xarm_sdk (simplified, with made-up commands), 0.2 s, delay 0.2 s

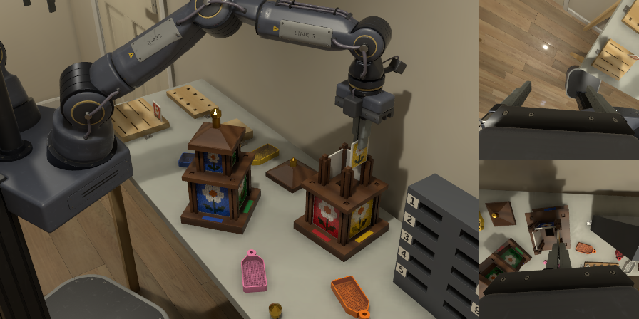R 305 -736 258, 0 0 -100, -26 -97 0, 2. L 401 382 334, 0 0 -100, 0 -100 0, 110. Base. Camera -635 -1119 885, 67 49 -56, 57 -82 -4
right.set_servo_cartesian([304.5, -736.3, 257.9, -180.0, -0.2, -15.2])
right.set_gripper_position(14)
left.set_servo_cartesian([400.6, 381.7, 334.4, -180.0, 0.1, 0.0])
left.set_gripper_position(850)
base.move(0.0, 0.0, 0.0)

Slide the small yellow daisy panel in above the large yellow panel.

right.set_servo_cartesian([305.3, -736.6, 249.6, -180.0, -0.2, -15.2])
right.set_gripper_position(0)
left.set_servo_cartesian([400.7, 381.9, 334.4, -180.0, 0.1, 0.0])
